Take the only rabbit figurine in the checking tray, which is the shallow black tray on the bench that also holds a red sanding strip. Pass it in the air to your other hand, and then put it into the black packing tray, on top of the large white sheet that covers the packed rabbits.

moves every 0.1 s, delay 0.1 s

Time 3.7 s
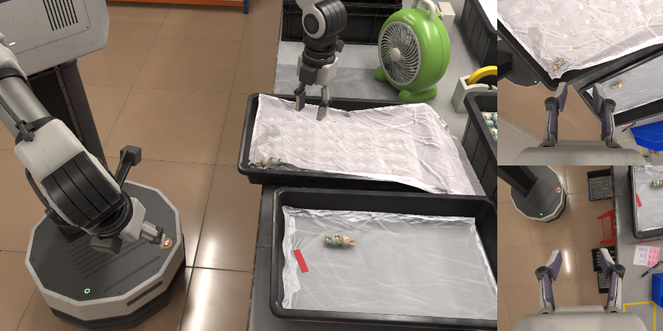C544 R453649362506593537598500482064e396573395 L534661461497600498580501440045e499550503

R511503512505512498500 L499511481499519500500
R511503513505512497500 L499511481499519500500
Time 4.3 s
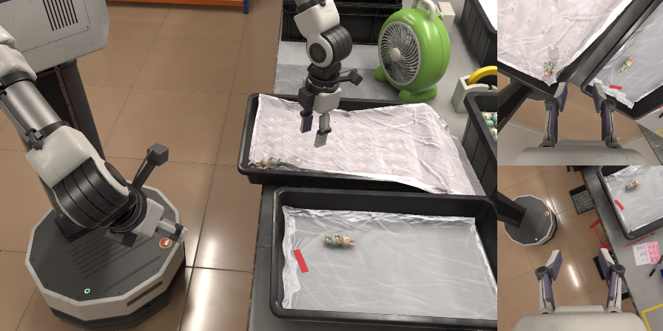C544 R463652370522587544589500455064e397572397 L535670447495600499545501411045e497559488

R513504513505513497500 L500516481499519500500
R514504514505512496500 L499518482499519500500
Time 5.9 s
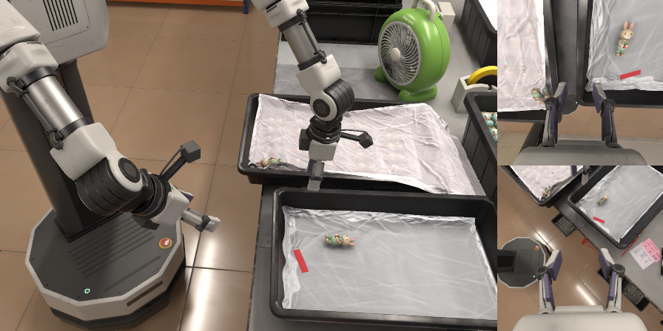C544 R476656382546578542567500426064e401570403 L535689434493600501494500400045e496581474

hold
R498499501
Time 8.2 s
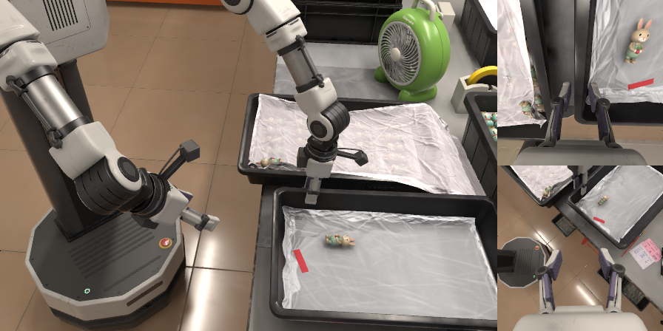C544 R476656382546578542567500426064e401569403 L535702434493600501494500400021e496593473

L499499500
hold
R499502502 L495499500500499500500
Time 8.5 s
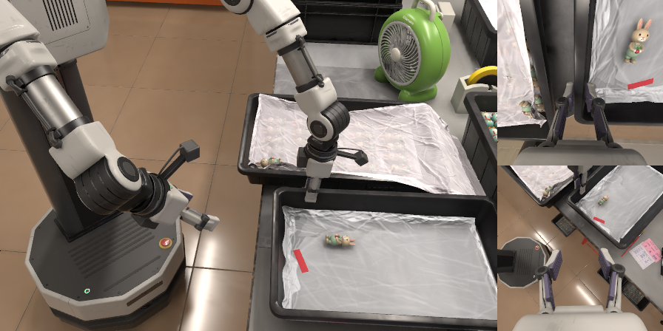C544 R476656382546578542567500426064e401569403 L535702434493600500494500400019e496593473

R501507504500502499500 L489499498
R503512506501503499500 L481499497
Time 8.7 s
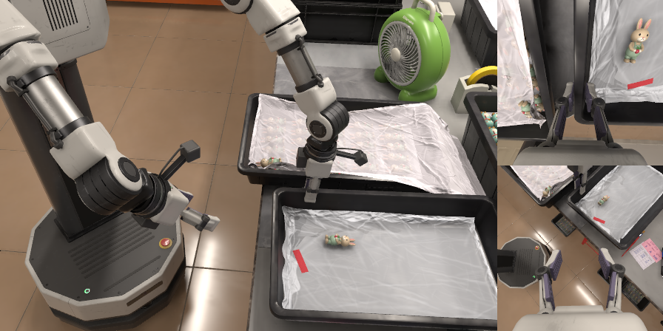C544 R476657382546578542567500426064e401570403 L534702434493600500494500400020e496592472

R504517508501504499500 L474499496501498500500
R505520509501506498500 L470498494501498500500
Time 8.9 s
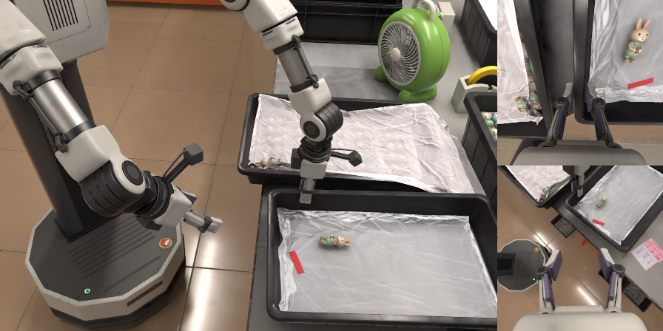C544 R478660384548578541565500424064e402571404 L531702433493600500496500400020e495590471

R506522510501507498500 L468498493500498501500
R506523510501507498500 L467498493500499501500
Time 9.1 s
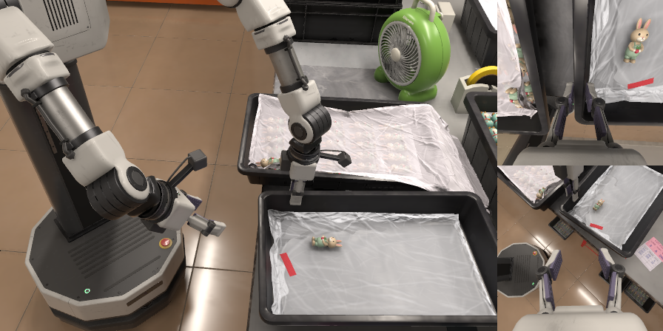C544 R479665385551577540561500421064e403573404 L524702432494600500499500400020e493588469

R507523511501507498500 L467498494500499501500
R507522510501508497500 L467498494500499501500
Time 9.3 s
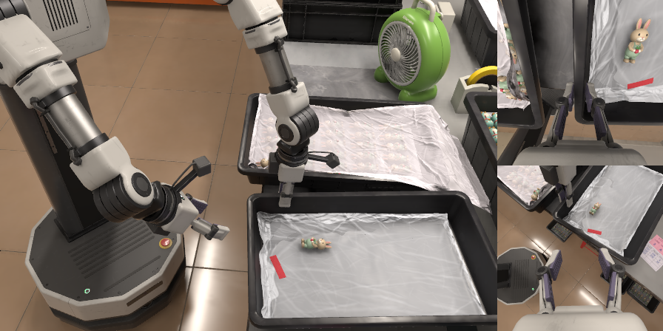C544 R481670388553576538558500418064e405576405 L518702430494600500501500400020e490585467

R507523509501508497500 L468499493500499500500
R507524509501508498500 L467499493500499500500
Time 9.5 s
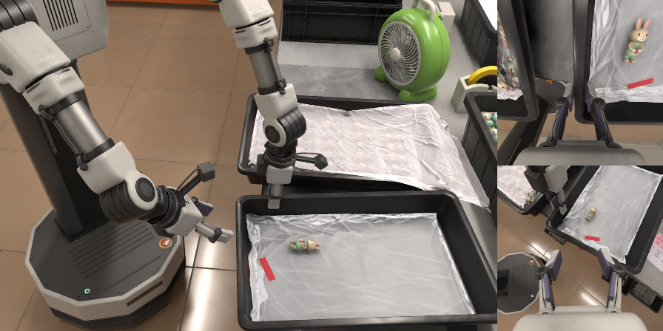C544 R483675390557574535553500415064e406579406 L511702429493600500503500400020e486583464

R507523508501508498500 L467499493501499501500
R508523508501508497500 L468499493501499501500
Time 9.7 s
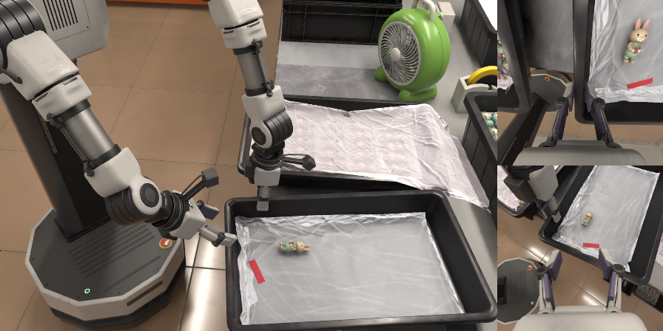C544 R485680391559574533548500412064e408583407 L505702427494600499505500400020e482581461

R509523508501508497500 L468499493500499501500
R509524508501507498500 L469499494500499500500
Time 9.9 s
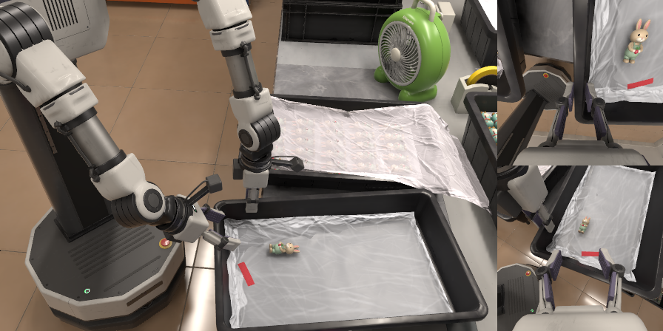C544 R487686393563572530543500410064e409586408 L498702426493600500507500400020e478580459

R509523506501507498500 L471499494
R508521505500506498500 L476499496500500501500
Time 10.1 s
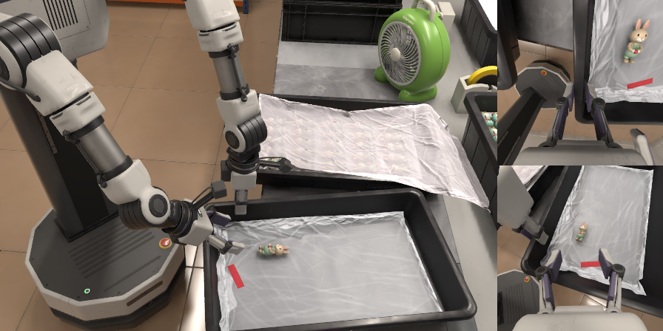C544 R489691394565571527538501408064e410591409 L492702425494600499508500400020e474578456

R508520505500504498500 L481499497
R508516504500503498500 L488500498
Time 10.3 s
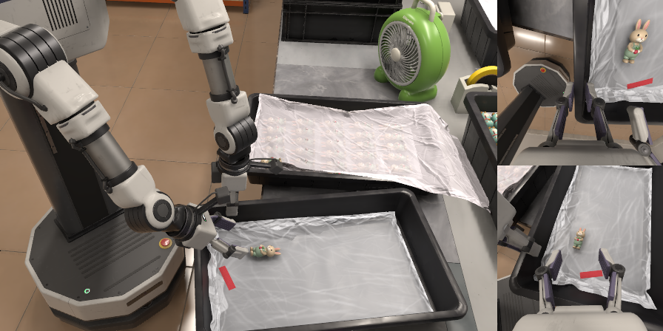C544 R492695395567570525535500406064e411596409 L487702424493600499509500400019e470577454

R505512503 L494500499500501500500
R502507502
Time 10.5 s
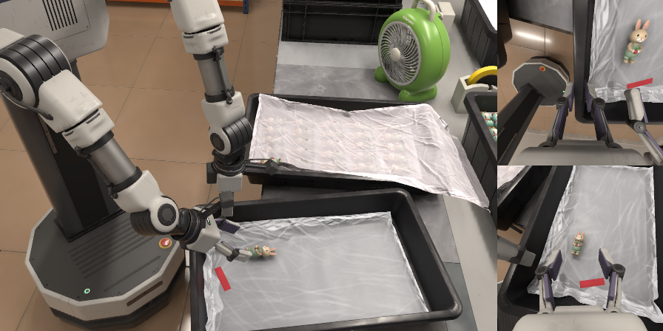C544 R493699396568569524533500406064e411601410 L486702423493600499509500400019e468577453

hold
R499499500
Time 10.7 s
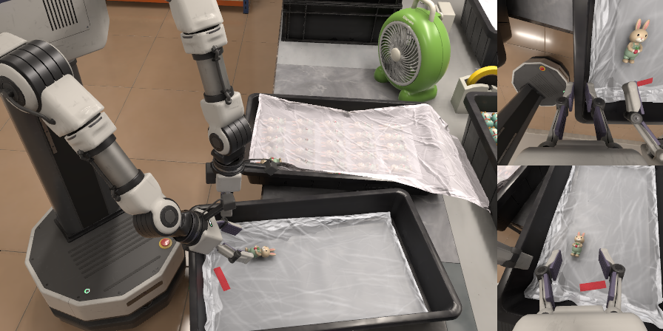C544 R494701396568569524533500406064e411604410 L485702423493600499509500400019e468577453

hold
hold
R501506504500501500500
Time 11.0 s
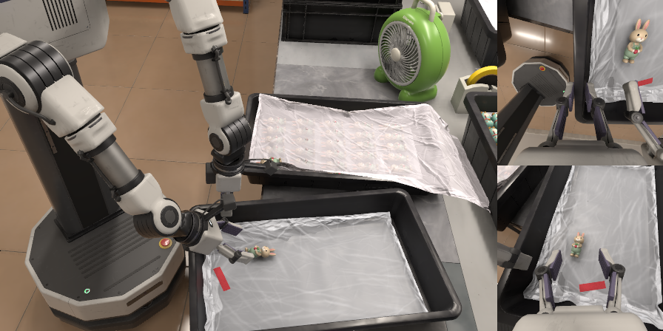C544 R494701396568569524533500405064e411604410 L485702423493600499509500400019e468577453

R504515507500502499500
R507520508500504499500
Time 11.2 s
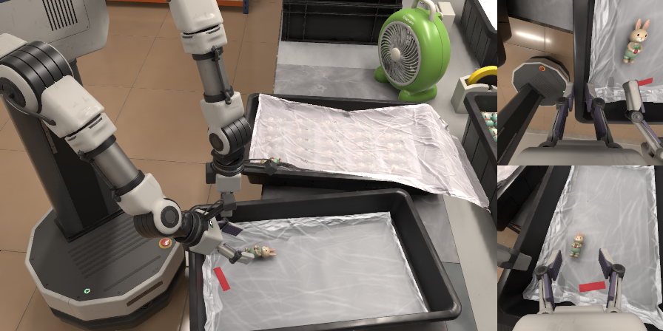C544 R495702396568569523532500405064e411605410 L485702423493600499509500400019e468577453

R509521506500504499500
R509518504500503499500
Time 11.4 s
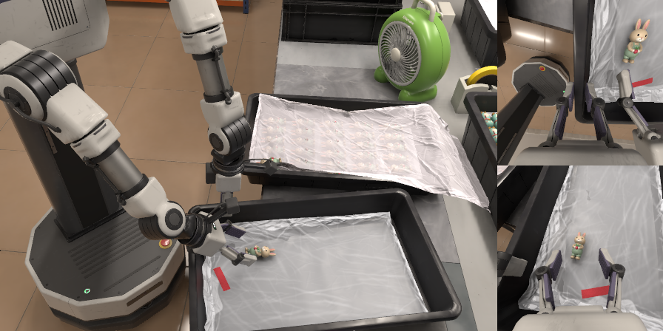C544 R496706398569569522530500405064e411610411 L485702423493600499509500400019e468577453

R506513503
R504509502
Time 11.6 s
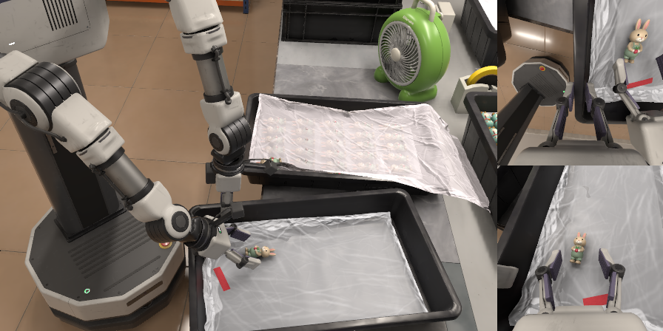C544 R499710399570569521528500404064e411617412 L485702423493600499509500400019e468577453

R502505502
R500502502
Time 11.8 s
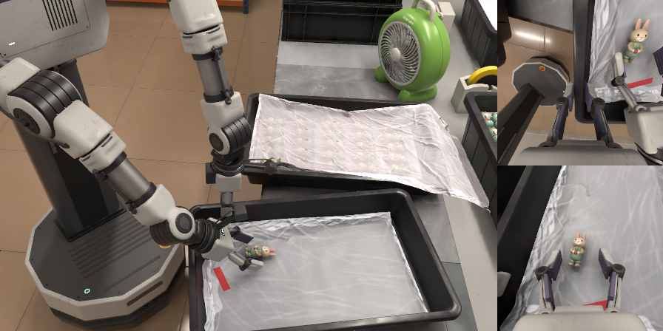C544 R500713399570569520528500404064e410621413 L485702423493600499509500400019e468577453

hold
hold
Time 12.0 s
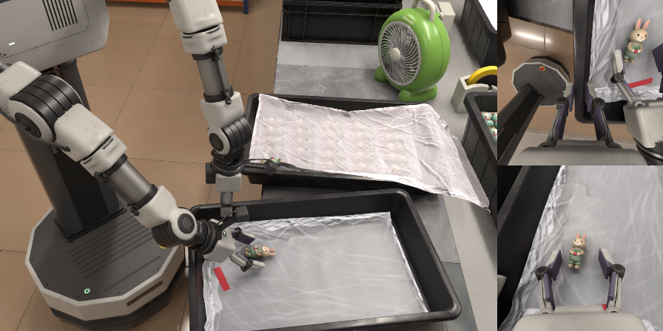C544 R501714399570568520528500404064e410623413 L485702423493600499509500400019e468577453

hold
hold
R497498501
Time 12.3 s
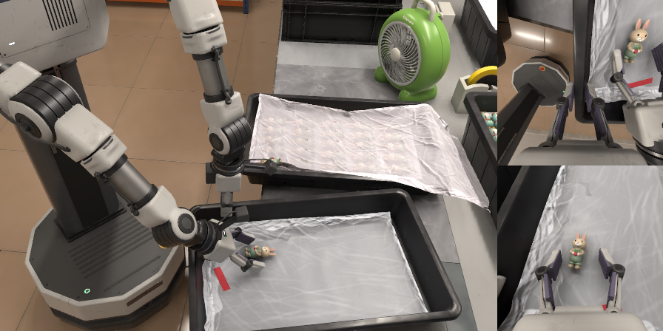C544 R501714399570568520528500404064e410623413 L485702423493600499509500400019e468577453

hold
R497498501
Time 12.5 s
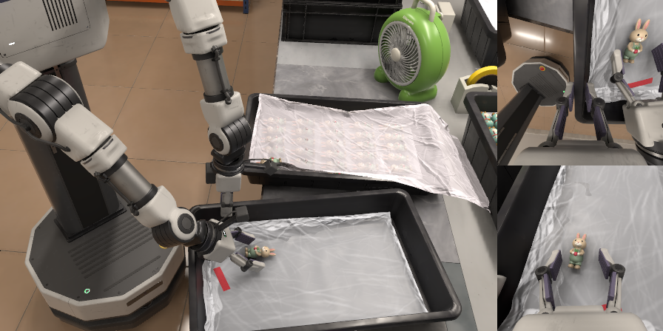C544 R501714399570568520528500404064e410623413 L485702423493600499509500400019e468577453

hold
hold
R497498501500500500460
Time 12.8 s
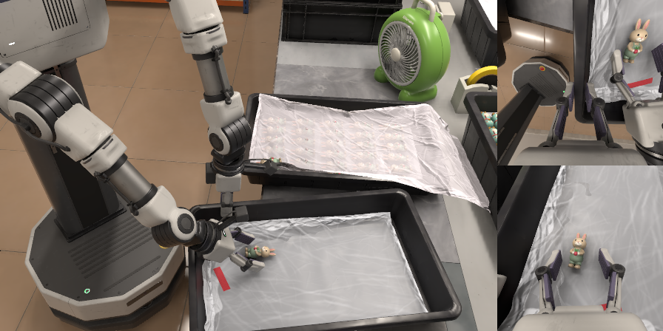C544 R501714399570568520528500404064e410622413 L485702423493600499509500400019e468577453

R497498501500500500460
R498498501500500500460
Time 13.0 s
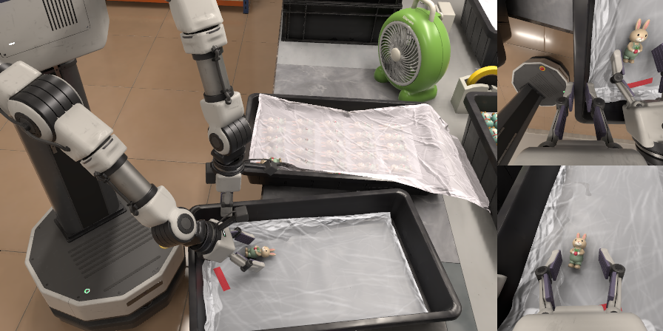C544 R500714399570568520528500404063e410622413 L485702423493600499509500400019e468577453

R498498501500500499470
hold
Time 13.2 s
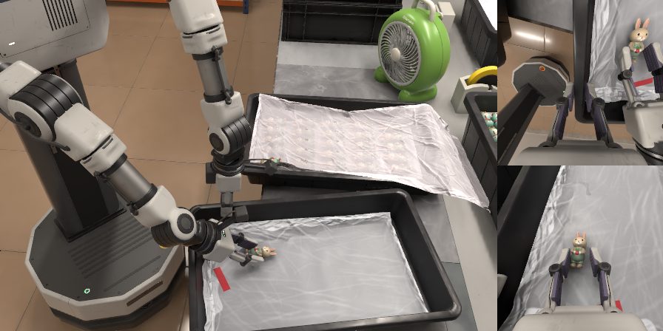C544 R501714399570569520528500404024e410622413 L485702423493600499509500400019e468577453

hold
R498496501
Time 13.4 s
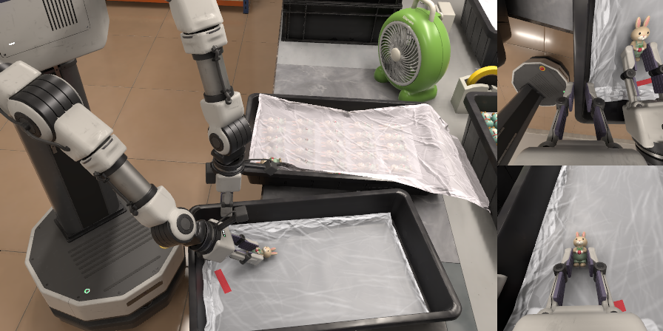C544 R501714399570568520527500404024e410622413 L485702423493600499509500400019e468577453

R499493500500500500490
R501487498
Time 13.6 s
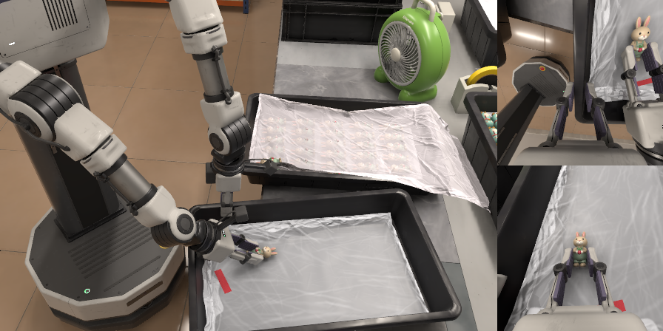C544 R501713399571568520528500404024e410622413 L485702423493600499509500400019e468577453

R502481496501500498500
R505474494502499494500 L504500501
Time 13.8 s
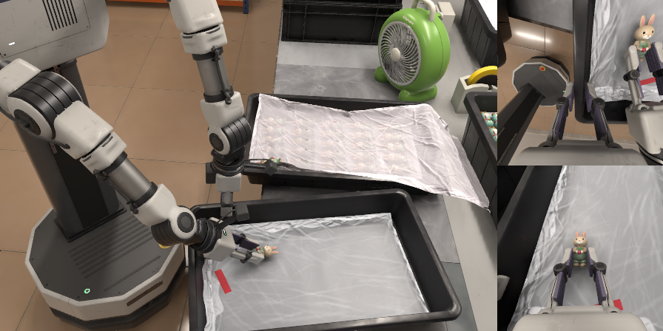C544 R501712399570568520527500404024e410620413 L485702423493600499509500400019e468577453

R508468493503500489500 L511500503
R512465494504500486500 L520500505500502500500
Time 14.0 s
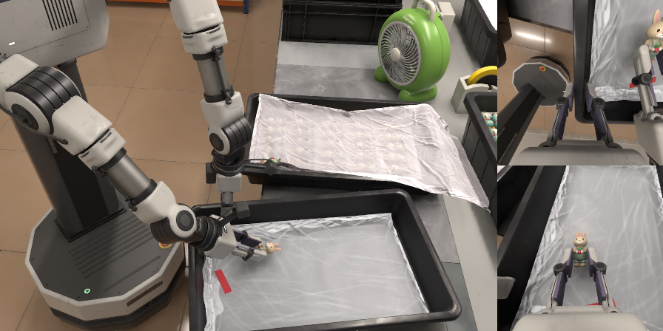C544 R502706397573565521528500404024e411617412 L486702423493600499509500400019e468577453

R515466496505500484500 L529500507
R517469498505500484500 L534500509500501499500
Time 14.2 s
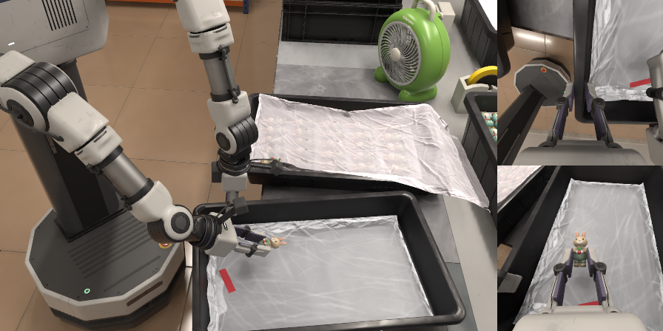C544 R505699395579557522527500404024e410614411 L490702424492600500506500400019e472578455

R519473501504500486500 L537500509500501499500
R518478503503500488500 L538500509500502498500
